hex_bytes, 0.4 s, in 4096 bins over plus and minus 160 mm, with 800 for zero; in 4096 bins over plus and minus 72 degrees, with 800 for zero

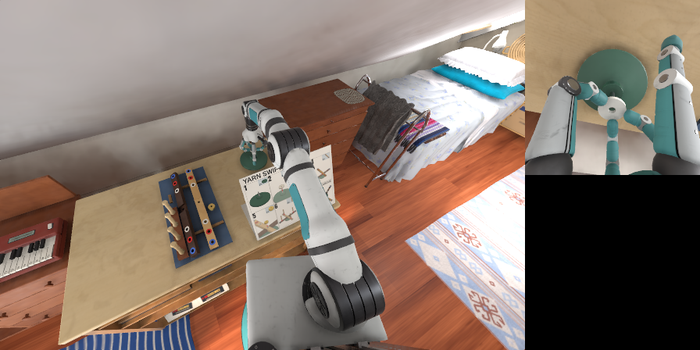R -49 739 752, 0 100 0, -98 0 22, 35, tips 0 -25 133, 100 -33 140, 15 21 132, -15 20 132, -98 -32 142. Base. Camera 828, 0 79 61, 100 0 0

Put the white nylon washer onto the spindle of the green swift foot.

8097FB889800800800E07800800800800800800800800800800800800800800800800800800
